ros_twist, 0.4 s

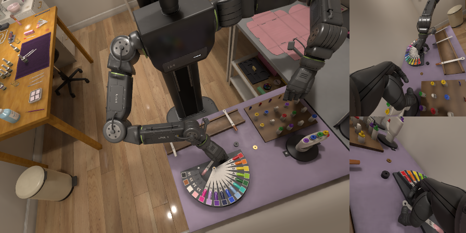R 471 -4 11, 0 10 -100, 85 52 5, 13, tips 14 21 90, 14 58 92, 6 37 62, -8 34 56, -18 33 50. L 417 283 210, 0 0 -100, -59 80 0, 7, tips 14 -25 91, 15 -53 92, 6 -36 63, -8 -34 55, -18 -33 50. Base. Camera 684 -107 809, -51 -2 -86, 30 93 -20

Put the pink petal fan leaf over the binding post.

right_twist: {linear: {x: 0.001, y: 0.000, z: -0.008}, angular: {x: 0.00, y: 0.00, z: 0.00}}
right_gripper: {position: 0.013}
right_thumb: {thumb_x: 0.000, thumb_y: 0.000, thumb_z: 0.000}
right_index: {index_x: 0.000, index_y: -0.004, index_z: 0.000}
right_middle: {middle_x: 0.000, middle_y: 0.000, middle_z: 0.000}
right_ring: {ring_x: 0.000, ring_y: 0.000, ring_z: 0.000}
right_little: {little_x: 0.000, little_y: 0.000, little_z: 0.000}
left_twist: {linear: {x: 0.000, y: 0.000, z: 0.000}, angular: {x: 0.00, y: 0.00, z: 0.00}}
left_gripper: {position: 0.006}
left_thumb: {thumb_x: 0.000, thumb_y: 0.000, thumb_z: 0.000}
left_index: {index_x: 0.000, index_y: 0.000, index_z: 0.000}
left_middle: {middle_x: 0.000, middle_y: 0.000, middle_z: 0.000}
left_ring: {ring_x: 0.000, ring_y: 0.000, ring_z: 0.000}
left_little: {little_x: 0.000, little_y: 0.000, little_z: 0.000}
cmd_vel: {linear: {x: 0.000, y: 0.000}, angular: {z: 0.000}}
